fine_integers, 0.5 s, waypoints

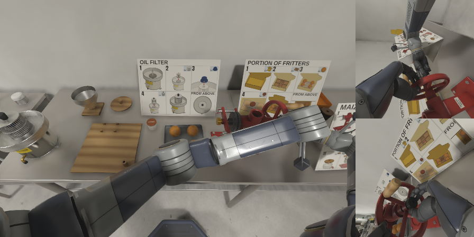R 501 -428 987, 14 99 -5, 92 -15 -37, 25, tips 12 26 124, 25 66 125, 6 65 124, -10 41 59, -21 39 53. L 442 -393 1055, 68 -1 -73, 1 100 0, 12, tips 16 -33 124, 24 -60 125, 7 -60 124, -10 -43 56, -22 -42 51. Base. Head 0 50. Camera 111 -4 1478, 64 0 -77, 0 -100 0
50053,-42783,98726,-14905,-8644,-10180,2486,1219,2607,12382,2510,6644,12528,625,6542,12421,-975,4064,5858,-2120,3948,5346,44211,-39319,105529,93,23953,-67,1211,1592,-3301,12396,2415,-5995,12508,749,-6028,12445,-980,-4286,5598,-2180,-4162,5093,0,0,0,22,8706

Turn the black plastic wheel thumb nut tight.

50106,-42823,98928,-16293,-5669,-6748,1030,2119,5807,11182,2190,4967,11996,606,5300,11944,-1069,4246,5588,-2120,4048,5146,44058,-39334,105660,103,23956,-90,0,1922,-6096,11198,2118,-4402,11865,538,-4594,11703,-997,-4270,5586,-2111,-4078,5162,4,-1,-1,22,8705
